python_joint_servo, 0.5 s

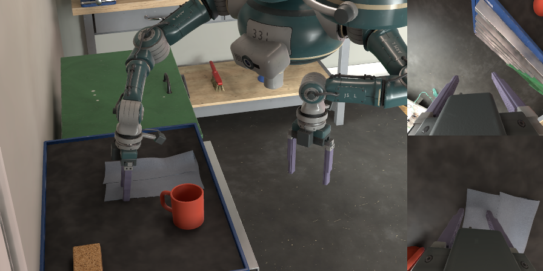R joints 64 32 -91 58 70 -65 77, 427 -255 14, 10 -11 -99, -71 -71 1, 54. L joints 63 57 -80 128 71 -89 70, 255 185 120, 0 0 -100, 0 -100 0, 80. Torso joints 767. Camera 1491 765 1036, -70 -50 -51, -56 83 -3
right.servo_j([1.122, 0.555, -1.582, 1.005, 1.215, -1.129, 1.345])
right.gripper.move(0.054)
left.servo_j([1.101, 0.994, -1.403, 2.239, 1.231, -1.547, 1.228])
left.gripper.move(0.080)
torso.move(0.767)

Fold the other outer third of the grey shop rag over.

right.servo_j([1.118, 0.551, -1.580, 0.994, 1.218, -1.125, 1.338])
right.gripper.move(0.040)
left.servo_j([1.102, 0.996, -1.403, 2.241, 1.233, -1.548, 1.227])
